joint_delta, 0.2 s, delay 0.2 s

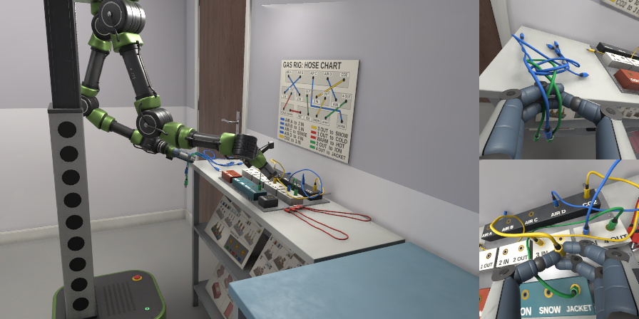R joints 44 13 75 66 -92 37, 579 -448 937, 72 10 -69, -6 -98 -20, 0, tips 0 -7 129, 12 13 133, -12 0 128. L joints -26 -26 94 113 -26 -6, 427 38 890, 90 -17 -40, -10 -98 19, 0, tips 0 4 129, 12 -2 131, -12 -3 130. Torso joints 744. Base. Camera -108 -1627 1334, 41 88 -24, 91 -41 3

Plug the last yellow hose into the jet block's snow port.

R500499501500500500500t500508495i500487493m500498499 L500500500500500500500t500494496i500506497m500505497 B500500500
